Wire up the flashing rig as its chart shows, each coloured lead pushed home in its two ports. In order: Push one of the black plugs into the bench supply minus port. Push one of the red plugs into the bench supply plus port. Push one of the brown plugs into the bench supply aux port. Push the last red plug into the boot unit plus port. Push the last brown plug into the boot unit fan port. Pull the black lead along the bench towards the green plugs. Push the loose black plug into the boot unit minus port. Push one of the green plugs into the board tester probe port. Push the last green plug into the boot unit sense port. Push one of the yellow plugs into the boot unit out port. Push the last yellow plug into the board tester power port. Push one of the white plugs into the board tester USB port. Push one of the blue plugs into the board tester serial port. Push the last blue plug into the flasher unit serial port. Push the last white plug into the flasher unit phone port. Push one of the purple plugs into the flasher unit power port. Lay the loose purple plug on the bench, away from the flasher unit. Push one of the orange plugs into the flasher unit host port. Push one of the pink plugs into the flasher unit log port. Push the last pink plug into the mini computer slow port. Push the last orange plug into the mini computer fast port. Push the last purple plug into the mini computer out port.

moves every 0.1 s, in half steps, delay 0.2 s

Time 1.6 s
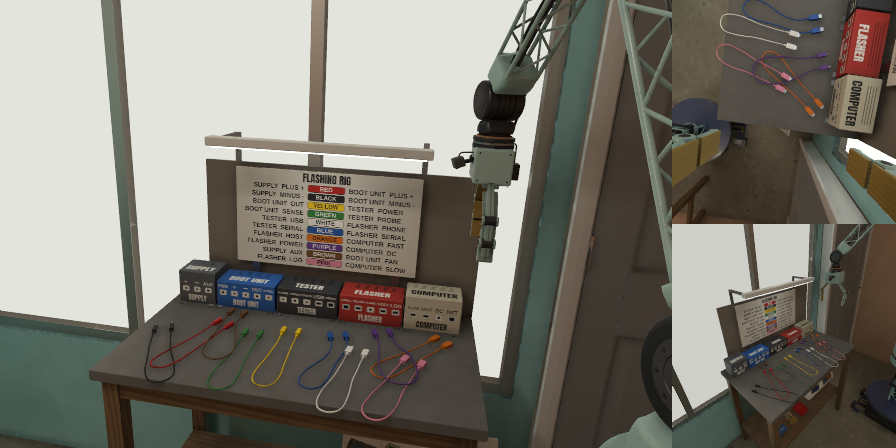C516 R590590533500600500517500598176e603426447

hold
R479502500501502502500
R446504499505506510500
R420506498509510513500
R405506496510514515500
R395504495511514520500
R395502497510516522500
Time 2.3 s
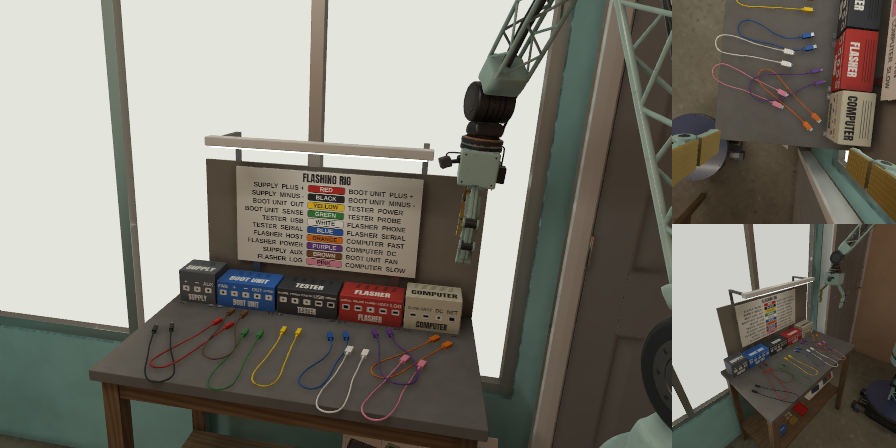C516 R574592533493600505525497597176e599425445

R395498497512516522500
R394500499512518522500
R395496497512520522500
R394496499510520522500
R394494499510522522500
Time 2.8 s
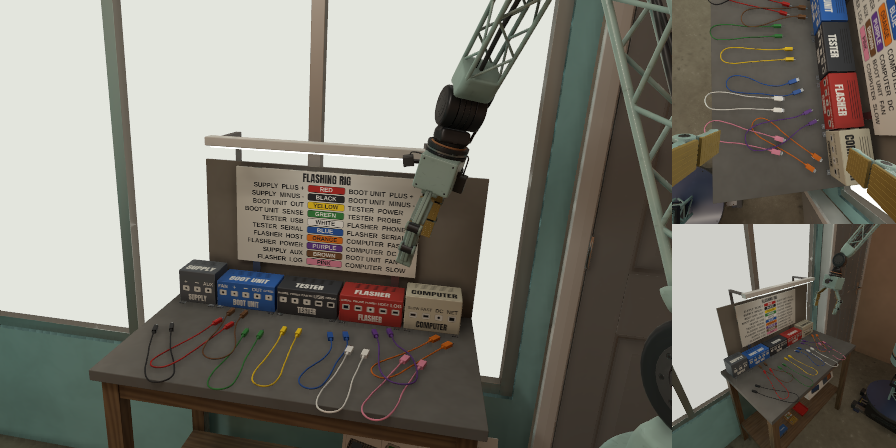C516 R545592532479596519542492590176e590424441

R396492499512524522500
R397490497512526522500
R399490498513526520500
R404490500511528520500
R411488497512530518500
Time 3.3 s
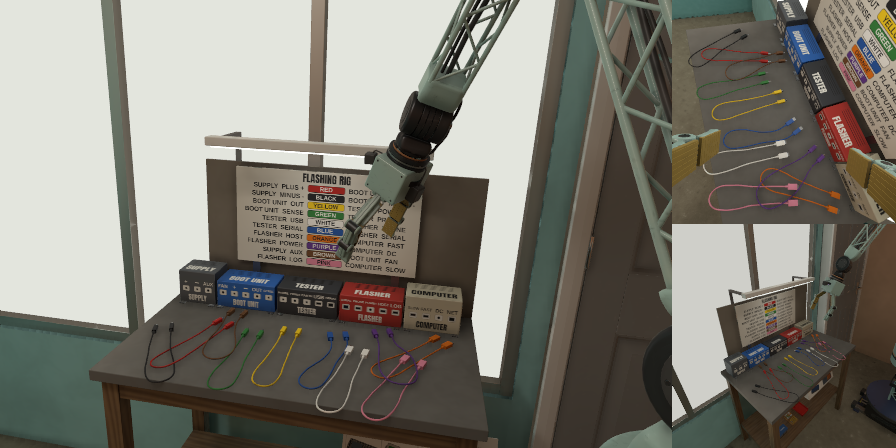C516 R515591532470588537566492574176e579425437

R418484495510530515500
R422482496511532513500
R428482496509532513500
R436486492509532511500
R449494488510532509500
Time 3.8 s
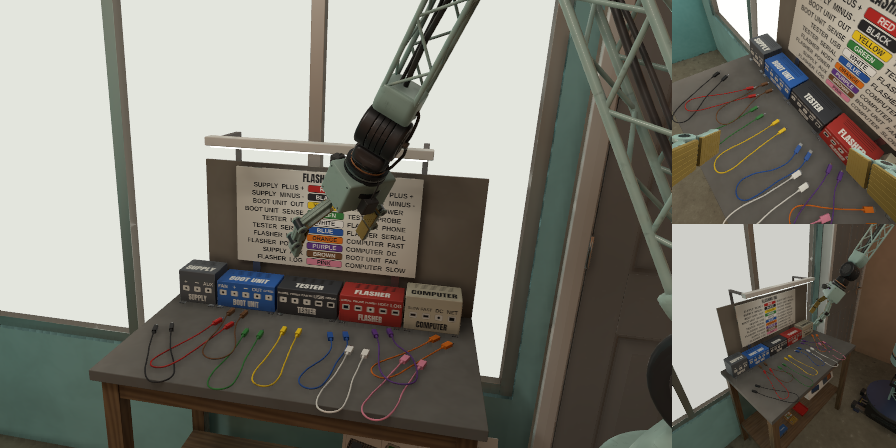C516 R497590531473581551585496552176e566427432

R455498483509532507500
R462500479507534506500
R470504475507534504500
R475506472508534502500
R478508467506534502500
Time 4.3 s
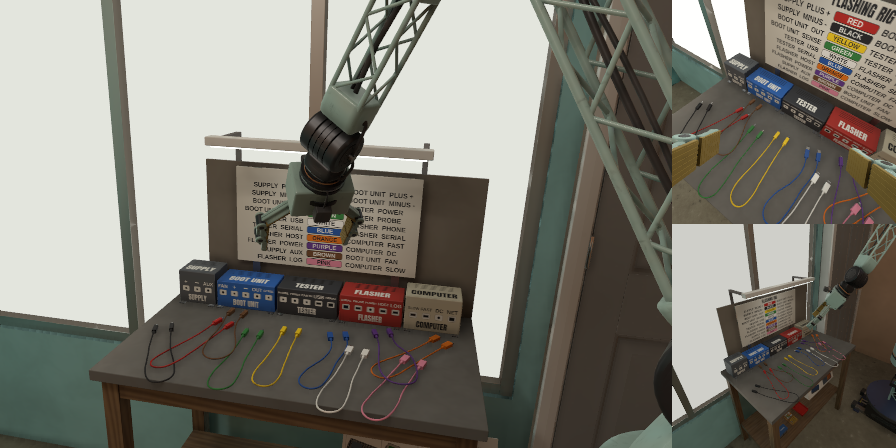C516 R485589526486576563598499522176e551431427

R484510460504534501500
R487510457504534499500
R490510455504530499500
R493512460502526499500
R497508474501518498500
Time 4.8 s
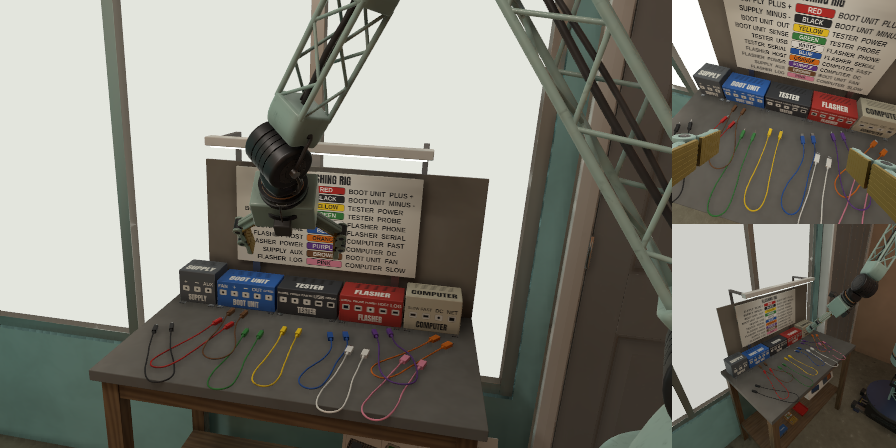C516 R481592515506573568599501490176e537436420

R497504489
hold
hold
R497504503498498499460
R477516514498496499460
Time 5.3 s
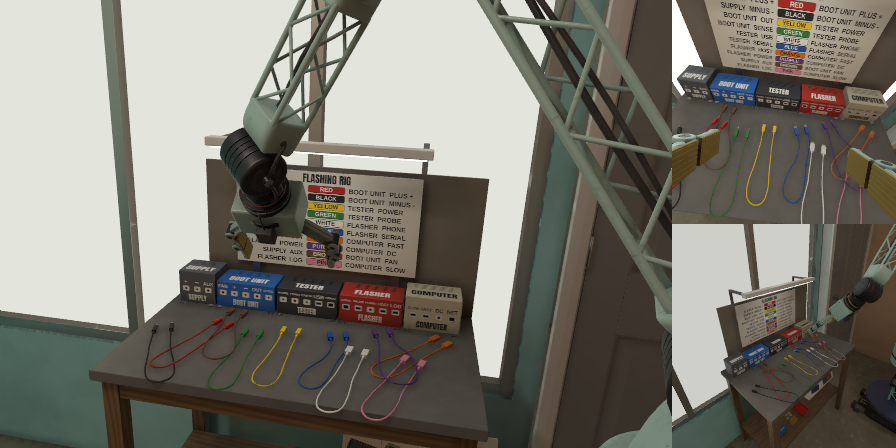C516 R480593511512573567598500482176e533437419

R452530528498494499460
R435542538498490501460
R430544542498488501460
R425546545498488501460
R423548544497486503460
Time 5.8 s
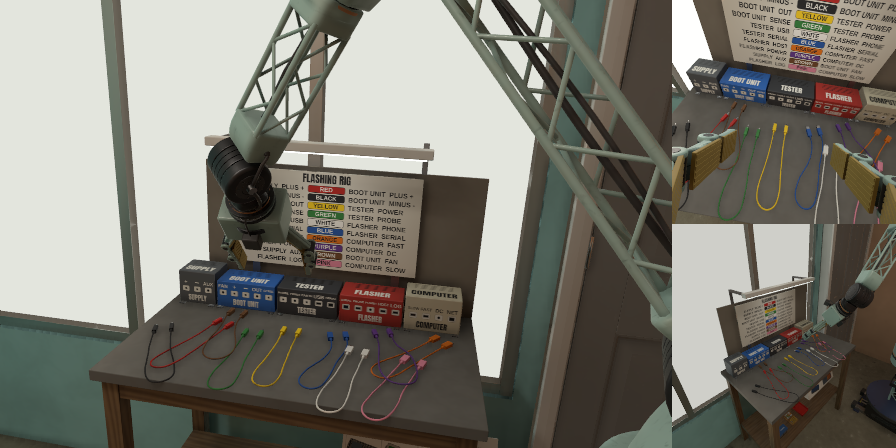C516 R468601519509575566599499488135e524446426

R425546545499486504460
R425544545499486504460
R423548544499484504460
R425546545498484506460
R422546546498486506460
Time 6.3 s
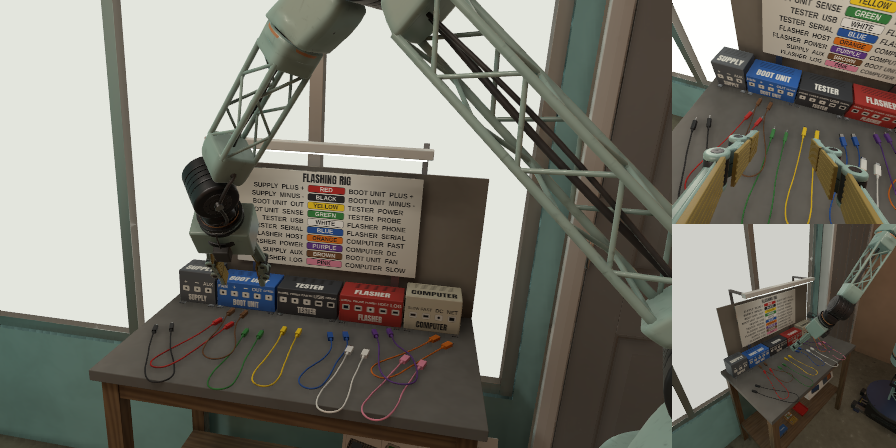C516 R447614532503577563600498498065e512462436

R422546546499486504470
R422546546499484504500
R424544547499484504500
R424546547499486504500
R424546547498486506500
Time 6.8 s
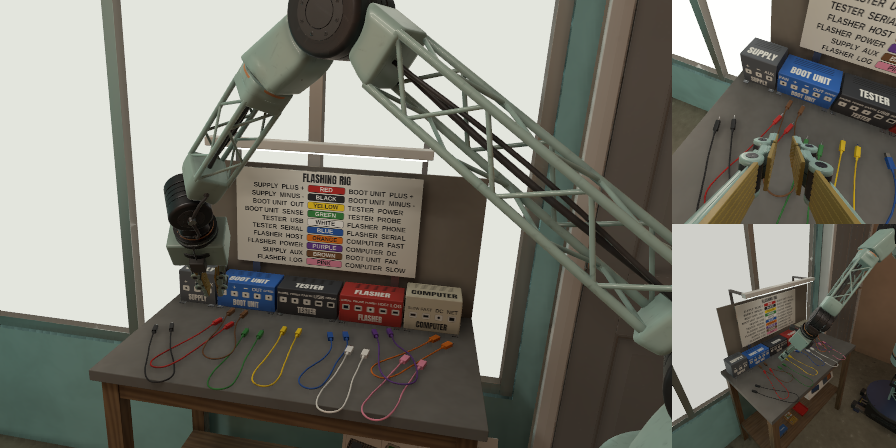C516 R426627544496580560600498509021e502480446

R424544547500486506500
R424544547501486504500
R425546545499484504500
R429542544501486504500
R439534539501488504500
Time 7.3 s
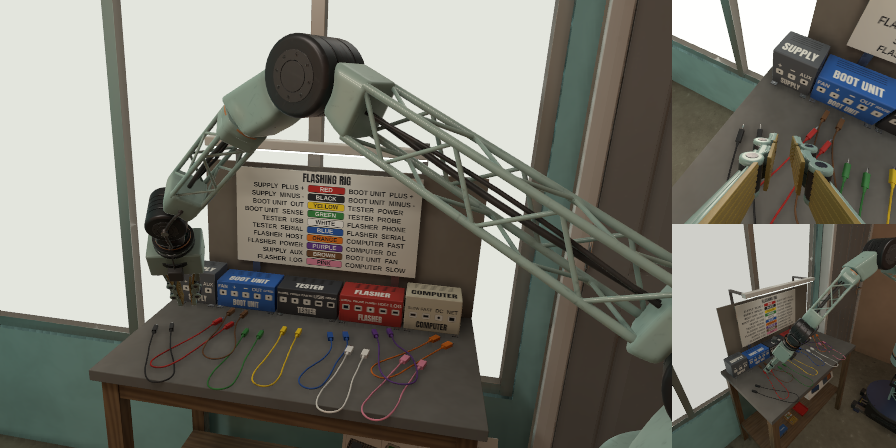C516 R404642557490582556598498521021e493502455

R452528530501490504500
R476514520
R491502508
hold
hold
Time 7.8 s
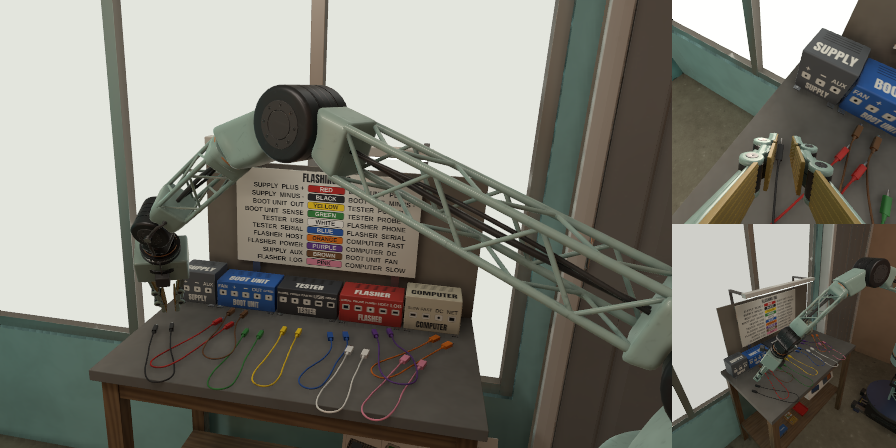C516 R395647562486582555597499525021e489515459

R499524502
R498548501501502502500
R498562501
R498554499
R498542499
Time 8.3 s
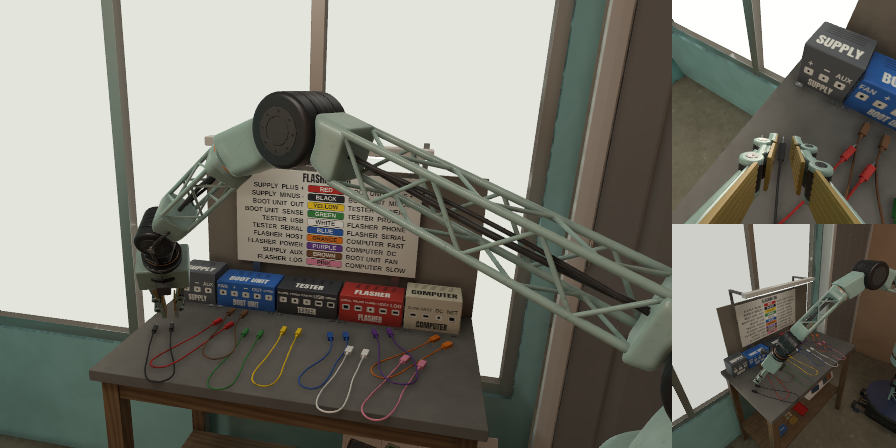C516 R395655562486582555597500524021e488520460

R498530499
R500514500
R500504500500500500500
hold
hold
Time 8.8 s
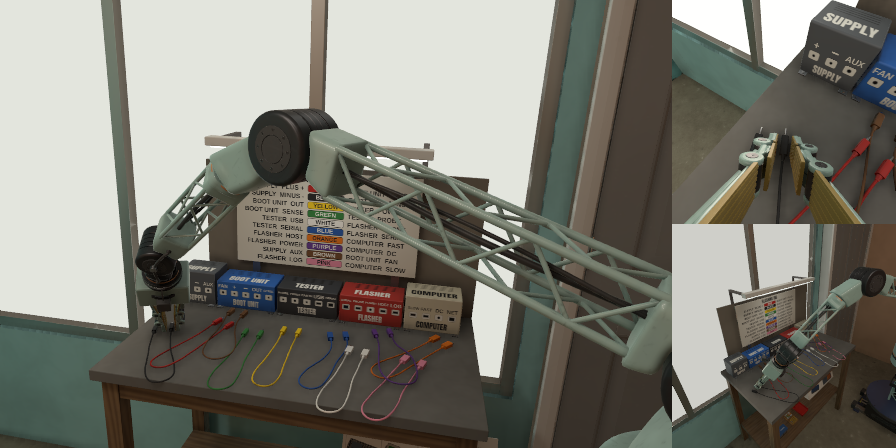C516 R395662562486582556597500524021e486525461

R499500502500500500479
hold
hold
hold
R500500500
hold
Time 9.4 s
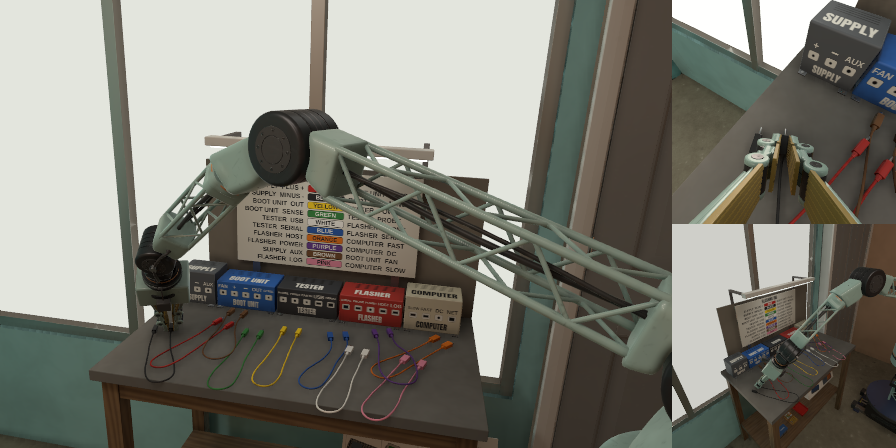C516 R395662563486582556597500524011e486525461

R500496500
R500472500
R502444501
R503424505498504501500
R503426518497510503500
R507452541496518507500
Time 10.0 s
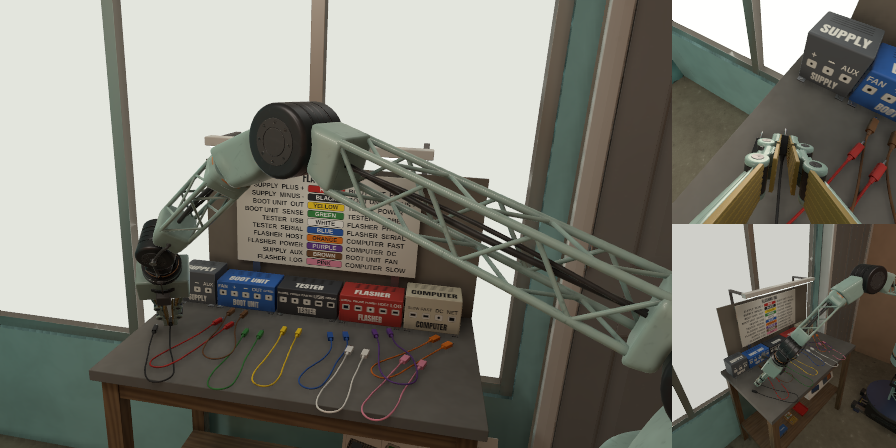C516 R395651563485581556597501524011e488517460

R510482561499524512500
R509502569501528513500
R508504567502528515500
R509502569504528516500
R509506569506528514500
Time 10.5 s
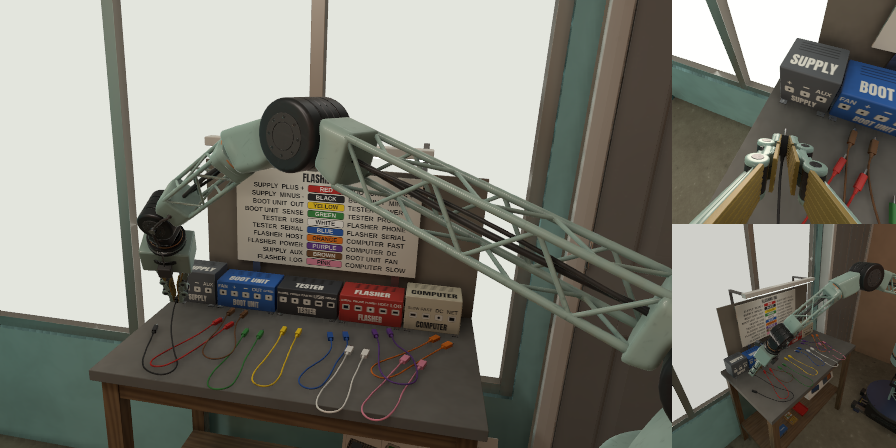C516 R397645576490582556599510504011e491524467

R507514562507524512500
R509524557506518508500
R508528544505508505500
R503526526505502504500
R501514511
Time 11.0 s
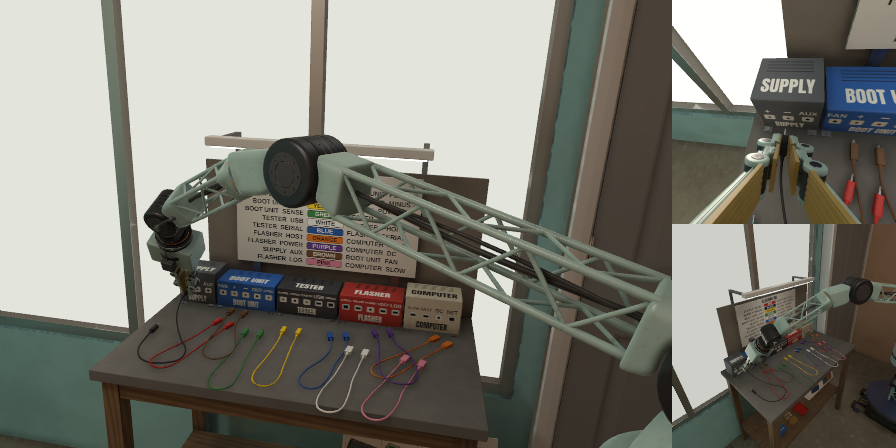C516 R400650594494581558596520482011e491542474

hold
R500502500
hold
R500502500498500499500
R501500504496500499500
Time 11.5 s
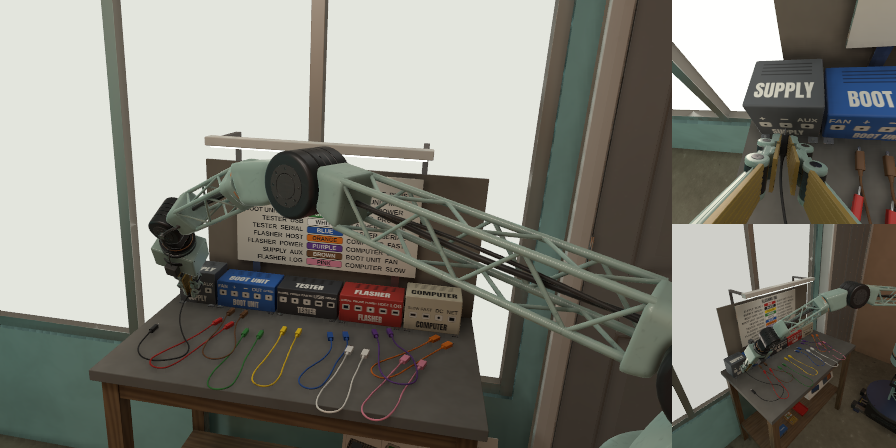C516 R400651595493580560596521483011e491543474

R502500509494500500500
R502502509
R502500509
R500500508
R502500509
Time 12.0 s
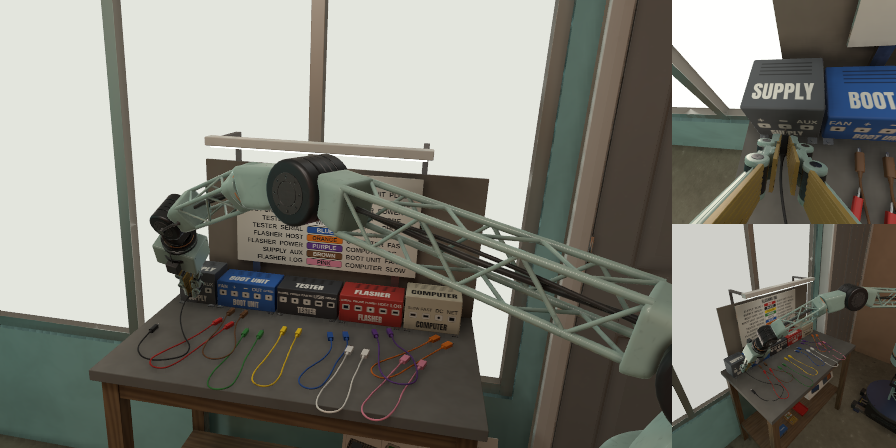C516 R400652597493582557596521482011e492546476

R502498513
R503500518
R505502520
R505502520
R505502524
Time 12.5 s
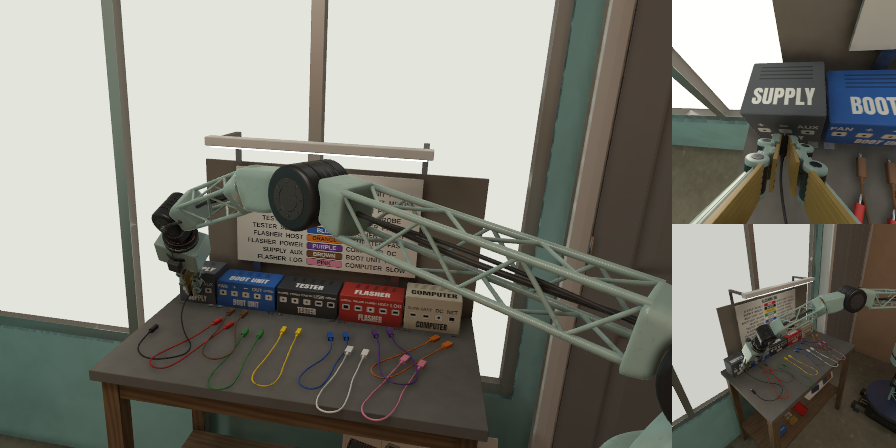C516 R400651599493582557596521482011e493550477

R505502526
R504502524
hold
R502498509
R500498500
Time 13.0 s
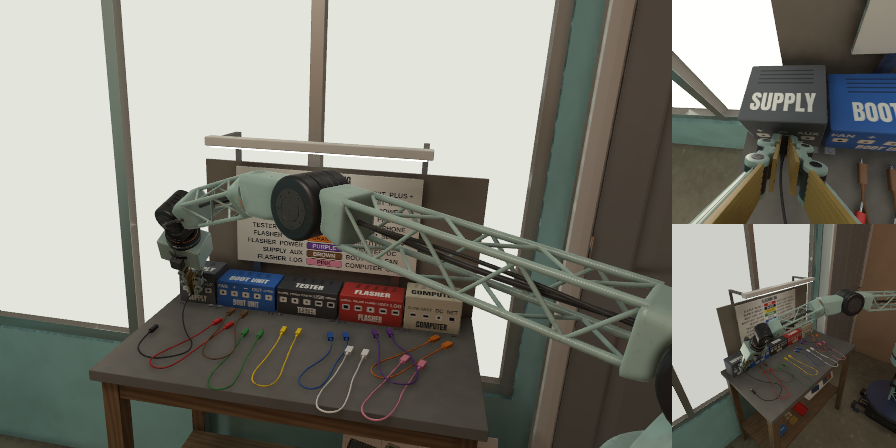C516 R401652601493583556596520482011e493554479

R502498499
hold
hold
hold
R500500500500500500500
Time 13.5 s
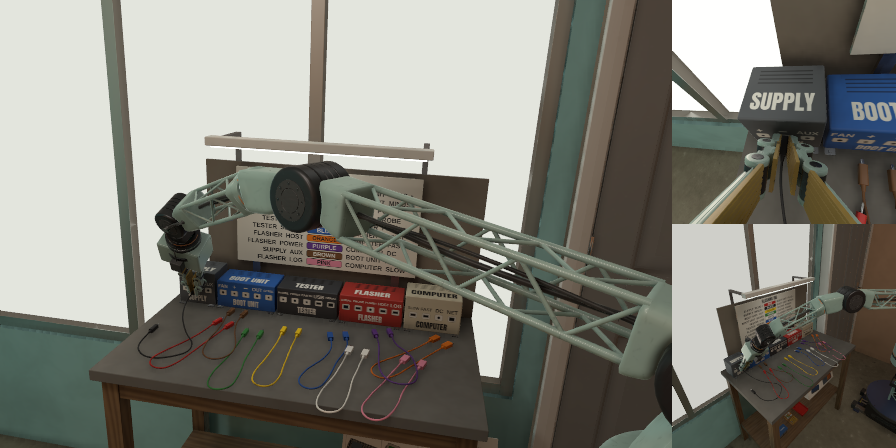C516 R401652601492582557596521482011e493550479

hold
hold
hold
hold
hold
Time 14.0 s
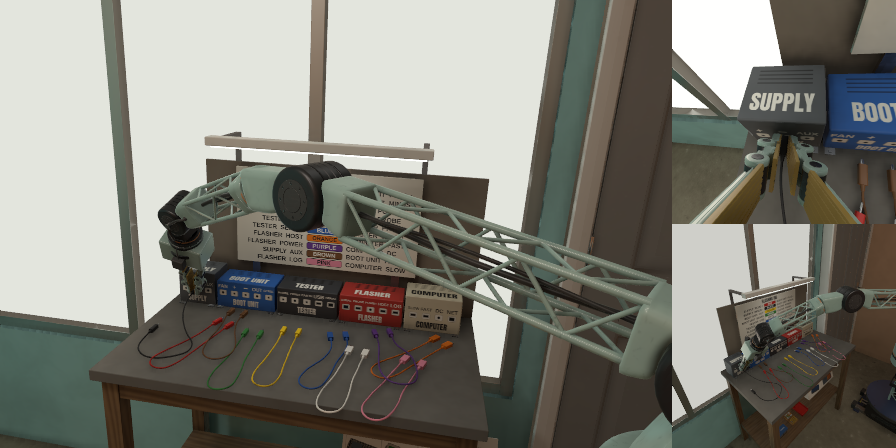C516 R401652601492582556596522482011e493550478

hold
R501500498500500500510
hold
hold
hold
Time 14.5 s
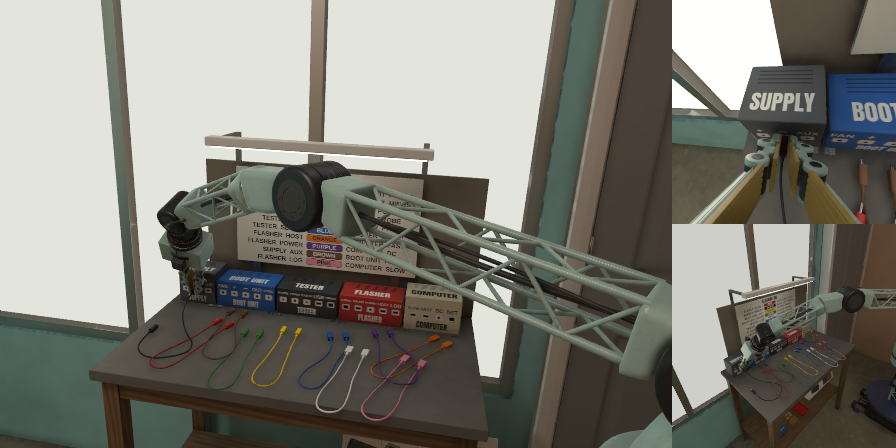C516 R401652600492582556596522483019e493549478

R500488500502502499500
R501464496503502497500
R512454479502506494500
R534470456499516489500
R547492438498522485500
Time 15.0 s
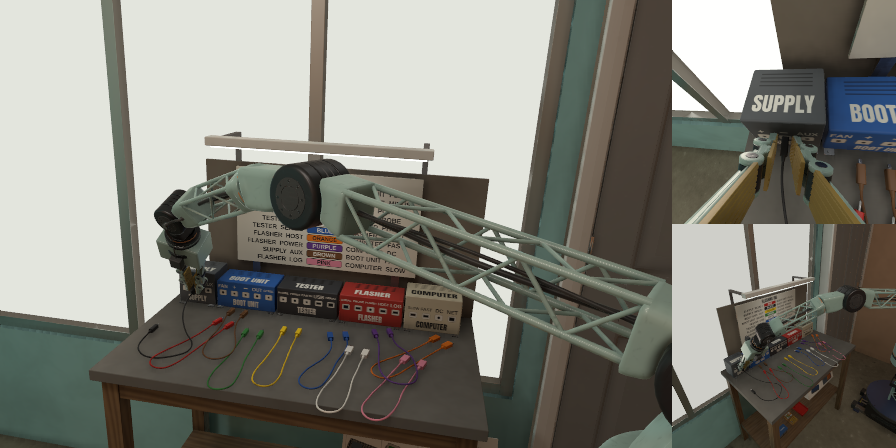C516 R401647599494581558596520482021e493544476

R553504430497524482500
R555508431495526482500
R554510436495526482500
R548512443493524481500
R538508453494520484500
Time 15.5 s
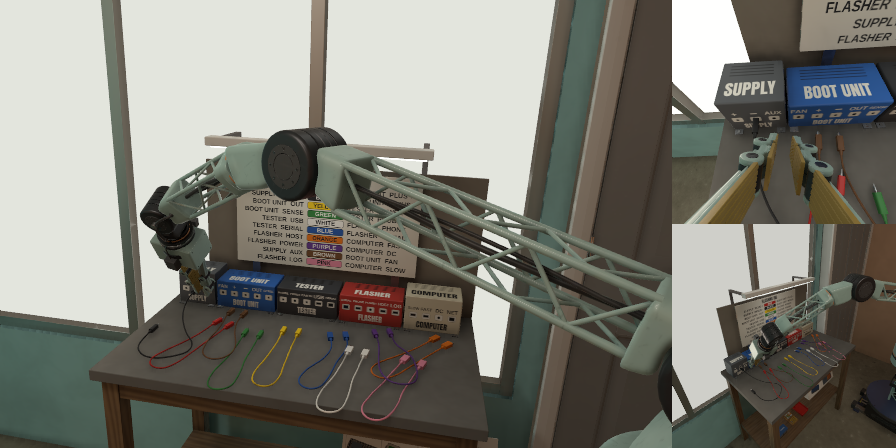C516 R414645582513582556593510464021e489532468

R528506468495514488500
R515504485
hold
hold
hold
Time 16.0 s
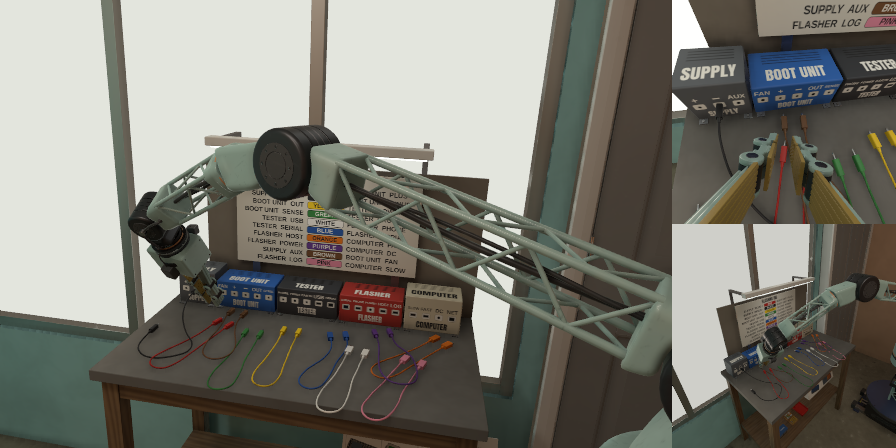C516 R421647574526582552589501454021e487533466

hold
R503502503
hold
hold
hold
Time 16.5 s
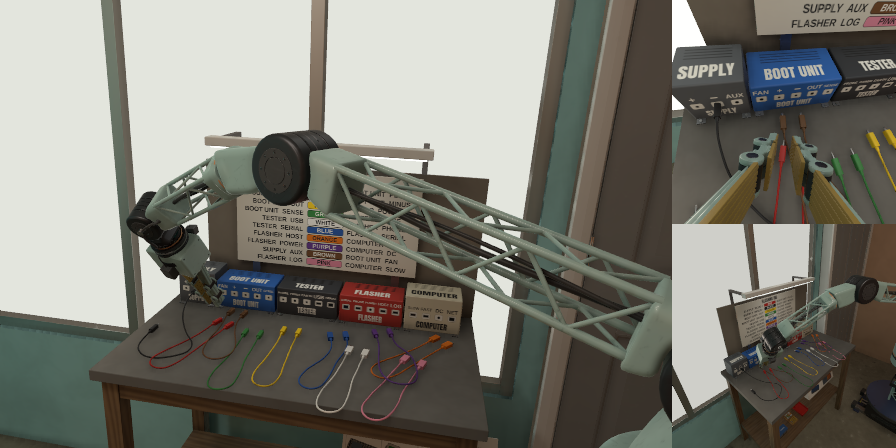C516 R421647574527582551588500453021e487534466

R500522500
R500544500
R500556500
R502550499500500500500
R500540500
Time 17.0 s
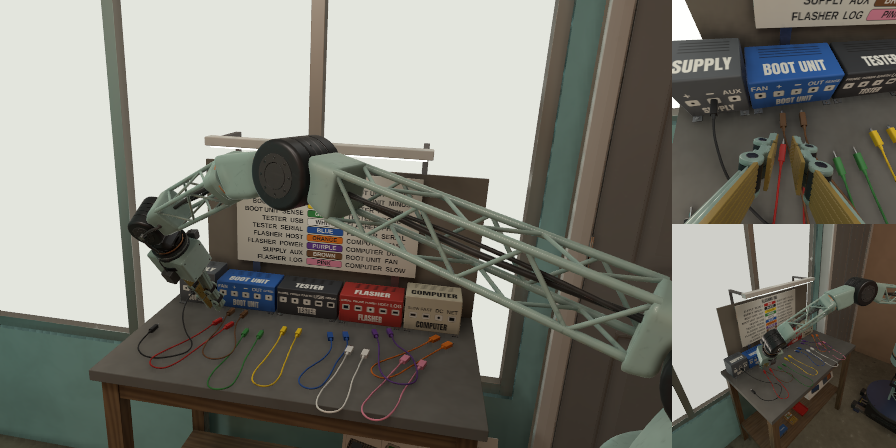C516 R421655574527582550588500453021e486540467

R500528500
R500514500
hold
hold
hold
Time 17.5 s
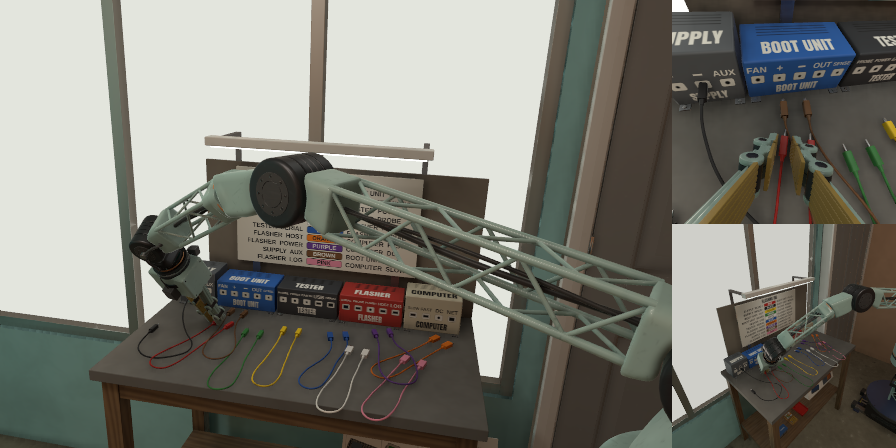C516 R421661574527582550588500453021e486544467

R500500500500500500479
hold
hold
hold
hold
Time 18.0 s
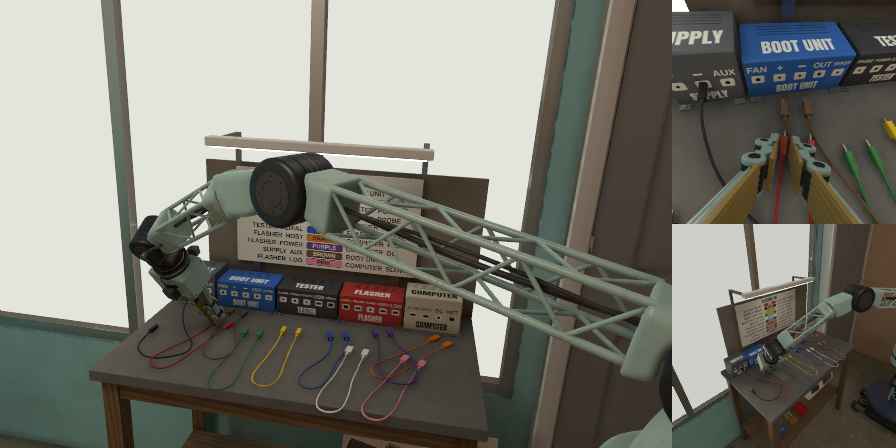C516 R422661574527582550588500453011e486544467

hold
R500498500
R500474500
R498442501
R485424508501496504500
R467430520502490509500
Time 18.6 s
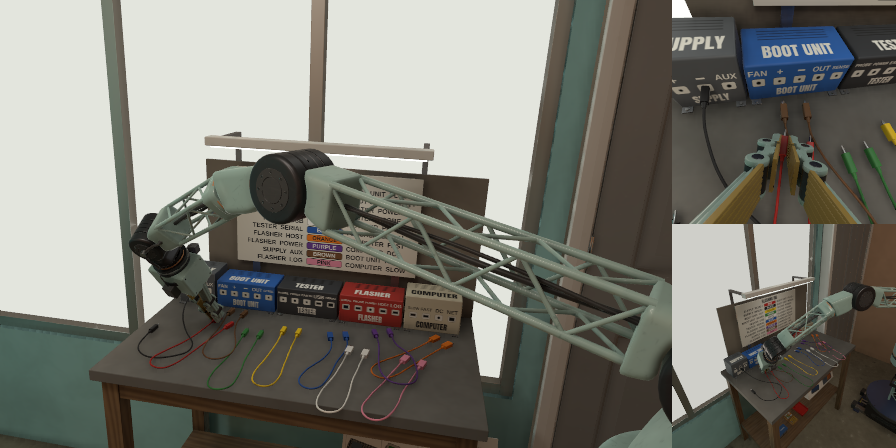C516 R421653574526582551589501454011e486540467

R444458534506484514500
R424484547509478521500
R414502554511474526500
R413504556513472529500
R422508553511474528500
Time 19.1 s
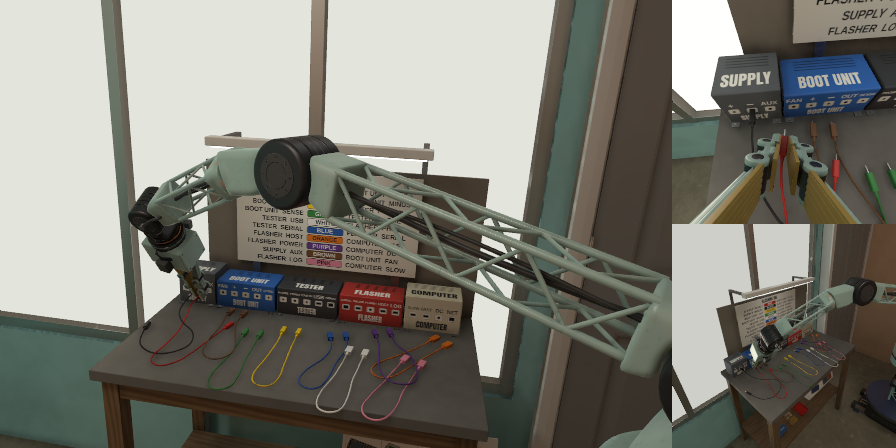C516 R405645584508582557593514466011e488538468

R433516552507478525500
R459524542505484518500
R484530533
R498520520504496507500
hold
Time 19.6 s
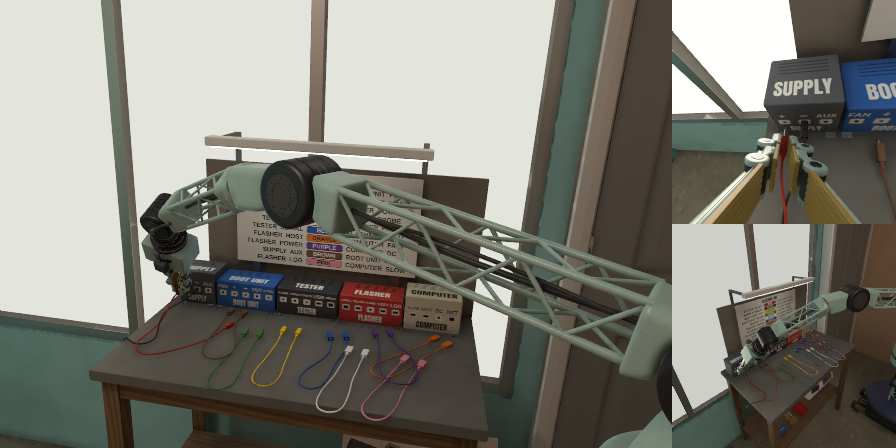C516 R392651596487579560594530482011e490548474

hold
hold
hold
R499500504500498500500
R500500508
